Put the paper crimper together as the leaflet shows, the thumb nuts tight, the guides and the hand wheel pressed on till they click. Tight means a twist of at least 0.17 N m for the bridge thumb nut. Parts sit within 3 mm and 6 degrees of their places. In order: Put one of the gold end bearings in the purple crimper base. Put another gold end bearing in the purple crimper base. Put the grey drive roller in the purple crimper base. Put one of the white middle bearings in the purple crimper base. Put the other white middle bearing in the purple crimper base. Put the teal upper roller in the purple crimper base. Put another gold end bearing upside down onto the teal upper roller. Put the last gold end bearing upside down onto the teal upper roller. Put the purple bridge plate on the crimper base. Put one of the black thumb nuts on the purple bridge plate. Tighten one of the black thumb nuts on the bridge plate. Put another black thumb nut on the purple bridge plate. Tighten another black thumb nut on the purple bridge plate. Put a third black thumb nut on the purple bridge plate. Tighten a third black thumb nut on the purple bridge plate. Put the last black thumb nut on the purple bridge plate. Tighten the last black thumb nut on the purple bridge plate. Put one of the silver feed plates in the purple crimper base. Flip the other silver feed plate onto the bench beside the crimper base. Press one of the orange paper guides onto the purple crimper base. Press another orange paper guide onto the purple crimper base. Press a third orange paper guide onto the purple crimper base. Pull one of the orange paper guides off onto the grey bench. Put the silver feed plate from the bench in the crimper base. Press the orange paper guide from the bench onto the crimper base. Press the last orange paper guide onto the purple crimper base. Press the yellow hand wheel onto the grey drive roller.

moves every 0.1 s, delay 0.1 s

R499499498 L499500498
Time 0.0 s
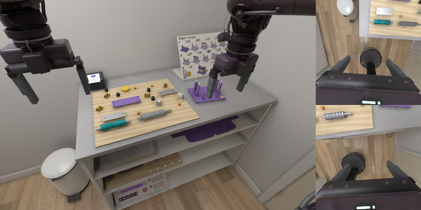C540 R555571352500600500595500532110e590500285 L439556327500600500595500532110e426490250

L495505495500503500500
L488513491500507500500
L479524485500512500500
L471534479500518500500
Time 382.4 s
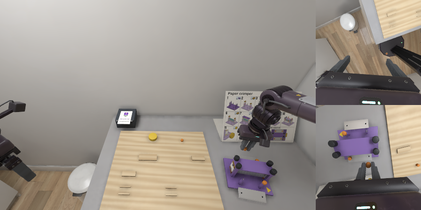C540 R599648350500600499402500519015e619555283 L403599302500600500589500455110e384512231

R499513500
R501527501
R501531501501500500500
R500526500
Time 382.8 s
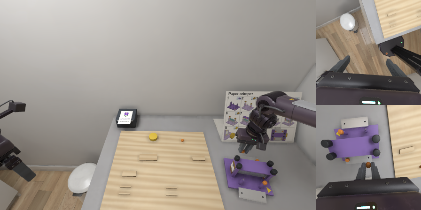C540 R600656350500600499402501519015e618555286 L403599302500600500589499455110e385512231

R500514498
R500503498
R499499498
hold
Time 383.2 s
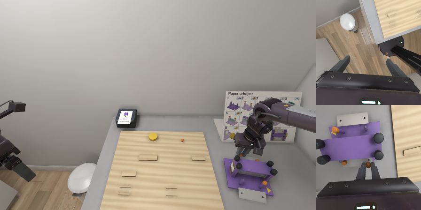C540 R600661350500600500402500519015e617556287 L403599302500600500589499455110e384512231

hold
hold
hold
hold
hold
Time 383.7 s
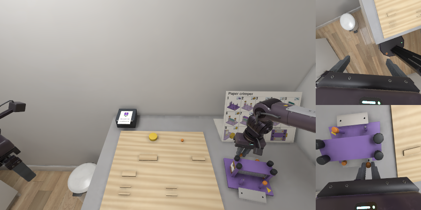C540 R600661350500600500402500519015e617556288 L403599302500600500589499455110e385512231

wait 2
R499503498
R498508498
R498507498
R499503498
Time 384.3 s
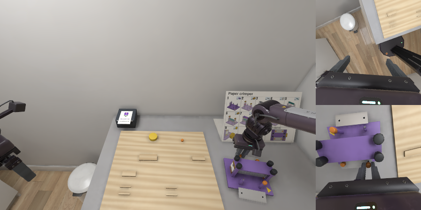C540 R599664350500600500402500519015e616556288 L403599302500600500589499455110e385512231

R500502499
R500504499
R499503498
R499502498
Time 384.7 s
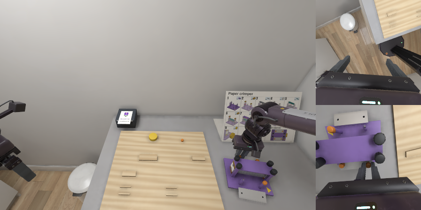C540 R600666350500600500402500519015e616556289 L403599302500600500589499455110e385512231

R499504499
R499506499
R499504499
hold
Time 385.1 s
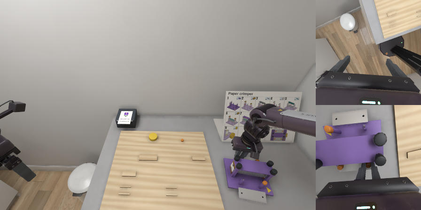C540 R599668350500600500402501519015e615557290 L403599302500600500589499455110e385512231

hold
R500502499
R499504499
R499506499
R500508499500499501500
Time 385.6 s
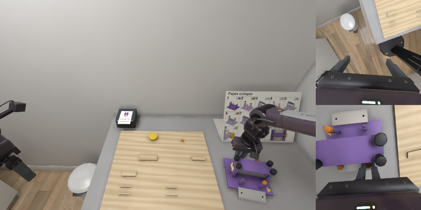C540 R600668351501600500402501519015e615557291 L403599302500600500589499455110e385512232

hold
hold
R500502499
R500499499
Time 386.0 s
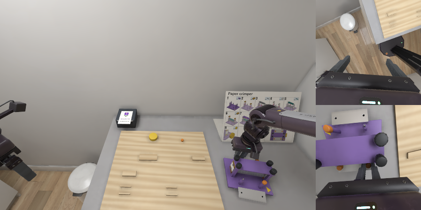C539 R600669351500600500402500519015e615557292 L403599303501600500589499455110e385512232

R499496499
R499494499
hold
hold
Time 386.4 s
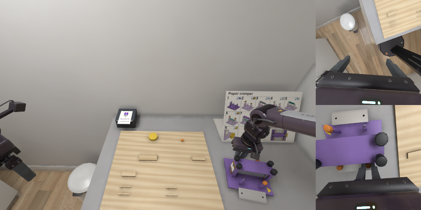C540 R599668350500600499402500519015e615557290 L403599302500600499589499455110e384512231

hold
hold
R499494499500500500510
hold
hold
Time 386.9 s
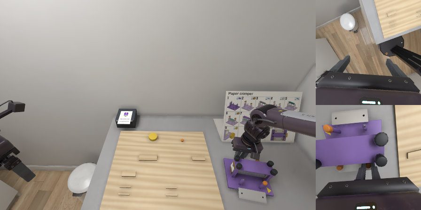C540 R599668350499600499402500518015e615557289 L403599302500600500589499455110e384512230

hold
R500496497
R500486498
R500473499
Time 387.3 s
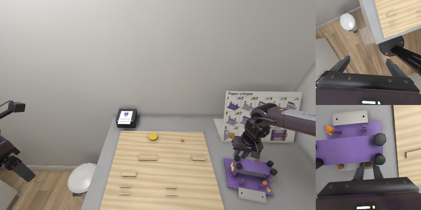C540 R599666350500600500402500519025e616557290 L403599302500600500589499455110e385512231

R497459499500501500500
R492452502500504500500
R476465511500515499500
R459485521500526499503
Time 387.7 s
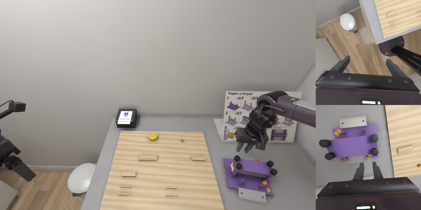C540 R598650351499600500402499521025e618555284 L403599302500600500589500455110e384512231

R449499527499530500500
R448505529499531500500
R450510527500531500500
R453513524501531500500
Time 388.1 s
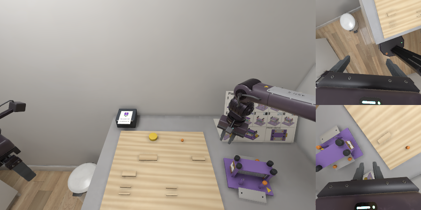C540 R578648362500600500420500560028e608553300 L403599302500600500589499455110e385512231

R454515523501531500500
R452518524501531500500
R452521525500531500500e447515532
R452523526500531500503
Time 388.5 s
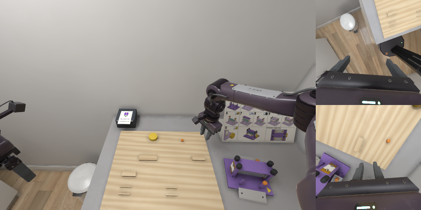C540 R558655374500600500456500590028e592558314 L403599302500600500589500455110e385512231

R455525525501529500500
R461528520501525500500
R478527511501515500500
R494525502
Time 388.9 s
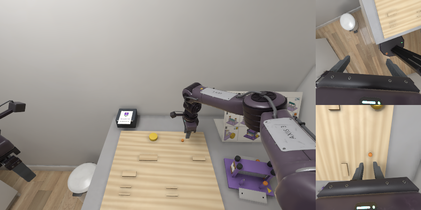C540 R538667385500600500498500600031e568567323 L404599302500600500589499455110e385512230

R502514498
R502504497
hold
hold
